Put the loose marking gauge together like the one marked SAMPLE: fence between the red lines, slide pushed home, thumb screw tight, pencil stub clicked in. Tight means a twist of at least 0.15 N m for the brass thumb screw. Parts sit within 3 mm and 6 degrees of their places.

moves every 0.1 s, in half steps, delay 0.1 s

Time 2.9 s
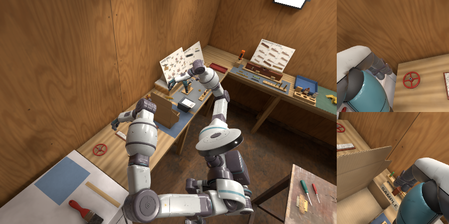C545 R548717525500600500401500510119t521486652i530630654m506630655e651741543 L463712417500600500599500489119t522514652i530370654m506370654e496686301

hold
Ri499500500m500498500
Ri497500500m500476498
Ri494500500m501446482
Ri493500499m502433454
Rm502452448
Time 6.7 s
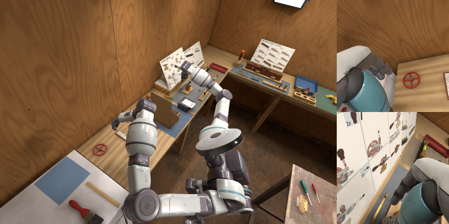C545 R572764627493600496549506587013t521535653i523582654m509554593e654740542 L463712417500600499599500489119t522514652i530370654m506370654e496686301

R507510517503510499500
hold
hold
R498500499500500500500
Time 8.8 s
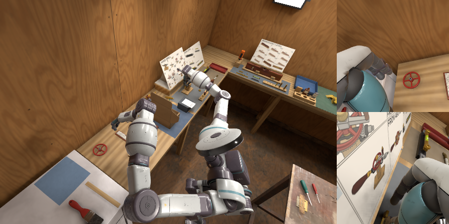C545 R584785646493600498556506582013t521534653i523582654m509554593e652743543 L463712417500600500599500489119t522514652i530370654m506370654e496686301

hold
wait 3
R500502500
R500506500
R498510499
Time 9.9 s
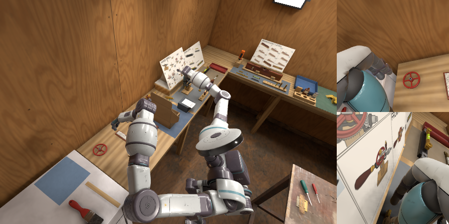C545 R584788646494600498557505582013t521534653i523582654m509554593e652743543 L463712417500600500599500489119t522514652i530370654m506370654e496686301

R498508499
R499506497
R500504500
hold
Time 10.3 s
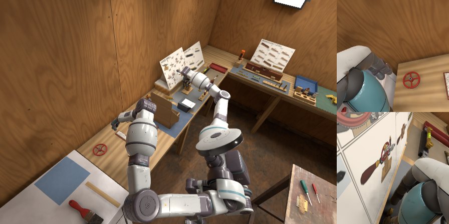C545 R583789646494600497557505582013t521534653i523582654m509554593e652744543 L463712417500600499599500489119t522514652i530370654m506370654e496686301

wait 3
R500502500t500501500
Rt500504500i500497500
hold
Rt500504500i500496500
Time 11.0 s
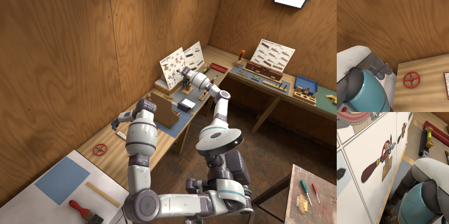C545 R583790646494600497556505582011t521536653i523580655m509554593e652744543 L463712417500600500599500489119t522514652i530370654m506370654e496686301

Rt500504500i500496500
Rt500504500
Rt500504500i500496500
Rt500504500i500496500
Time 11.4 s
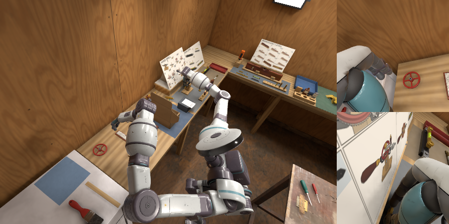C545 R583790646494600497556506582005t521540653i524576655m509554593e652744543 L463712417500600500599500489119t522514652i530370654m506370654e496686301

Rt500505500i500496500
Rt500499500i500496500
Rt500503499i500498499
Rt501507498i501494498m500500497
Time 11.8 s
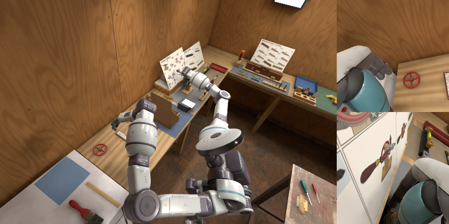C545 R584789646494600497557506582002t521541654i524573655m509554593e652744543 L463712417500600500599500489119t522514652i530370654m506370654e496686301

Rt501512496i501490496m500499496
hold
Rt501512497i502490497m500500496
Rt501511497m500500496
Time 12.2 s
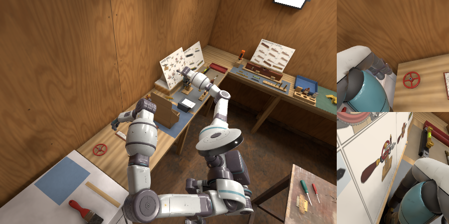C545 R584790646494600497557506582000t521543653i524572654m509553589e652744543 L463712417500600500599500489119t522514652i530370654m506370654e496686301

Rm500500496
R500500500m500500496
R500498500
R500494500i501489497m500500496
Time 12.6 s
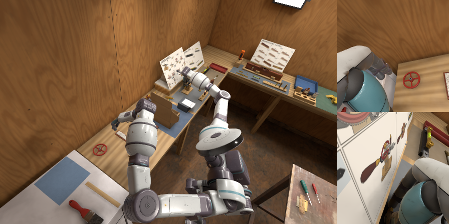C545 R584790646494600497557505582000t521543653i525573655m509554584e652744543 L463712417500600500599500489119t522514652i530370654m506370654e496686301

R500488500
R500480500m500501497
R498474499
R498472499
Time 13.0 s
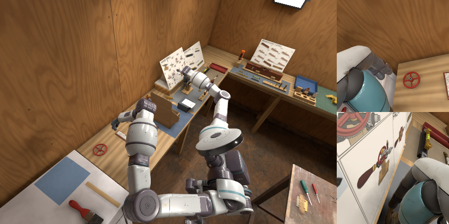C545 R584787646494600497556505582000t521543653i524572655m509554580e652744543 L463712417500600499599500489119t522514652i530370654m506370654e496686301

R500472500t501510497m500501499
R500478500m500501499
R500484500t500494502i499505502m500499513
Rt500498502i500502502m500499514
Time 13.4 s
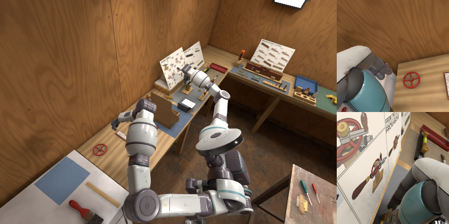C545 R583781646494600497556505582000t522549651i525567653m509555582e651743543 L463712417500600499599500489119t522514652i530370654m506370654e496686301

Rt500499502i500500502
Rt500503501i500496501
R500500500t500497500i499504499
Rt500492500i499510500
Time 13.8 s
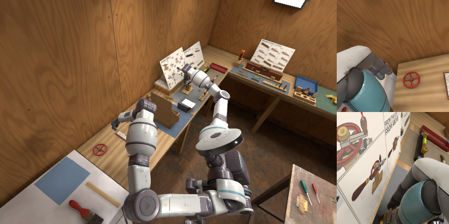C545 R583781646494600497556505582000t522548653i525567656m509555593e651743543 L463712417500600499599500489119t522514652i530370654m506370654e496686301

Rt500489500i499513500
Rt500489500i499511500
hold
hold
